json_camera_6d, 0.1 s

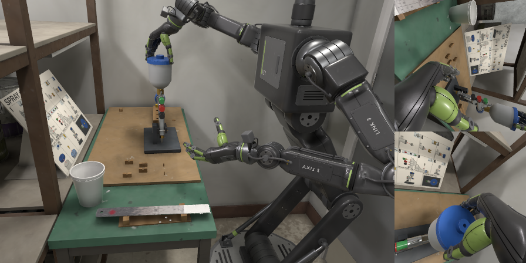R -143 -274 1093, -5 91 40, -87 -24 44, 92, tips 15 -6 124, 21 100 126, 3 102 125, -12 98 122, -28 106 101. L 14 6 882, -49 -61 63, 76 -65 -4, 96, tips 15 13 123, 21 -106 124, 4 -107 125, -13 -107 122, -28 -104 102. Base. Camera 534, 4 -92 -40
{"right": {"position": [-0.143, -0.274, 1.093], "rotation": [-0.495, 0.329, -0.804, -0.868, -0.239, 0.436], "gripper": 0.092, "thumb": [0.015, -0.006, 0.124], "index": [0.021, 0.100, 0.126], "middle": [0.003, 0.102, 0.125], "ring": [-0.012, 0.098, 0.122], "little": [-0.028, 0.106, 0.101]}, "left": {"position": [0.014, 0.006, 0.882], "rotation": [-0.432, -0.460, -0.776, 0.760, -0.649, -0.038], "gripper": 0.096, "thumb": [0.015, 0.013, 0.123], "index": [0.021, -0.106, 0.124], "middle": [0.004, -0.107, 0.125], "ring": [-0.013, -0.107, 0.122], "little": [-0.028, -0.104, 0.102]}, "base": [0.000, 0.000, 0.000]}

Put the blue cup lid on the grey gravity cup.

{"right": {"position": [-0.144, -0.274, 1.093], "rotation": [-0.631, 0.287, -0.721, -0.774, -0.290, 0.563], "gripper": 0.077, "thumb": [0.016, 0.012, 0.127], "index": [0.019, 0.085, 0.129], "middle": [0.003, 0.102, 0.125], "ring": [-0.012, 0.095, 0.122], "little": [-0.028, 0.106, 0.101]}, "left": {"position": [0.014, 0.006, 0.882], "rotation": [-0.431, -0.460, -0.776, 0.761, -0.648, -0.038], "gripper": 0.096, "thumb": [0.015, 0.013, 0.122], "index": [0.021, -0.107, 0.123], "middle": [0.004, -0.107, 0.125], "ring": [-0.012, -0.106, 0.122], "little": [-0.028, -0.105, 0.103]}, "base": [0.000, 0.000, 0.000]}
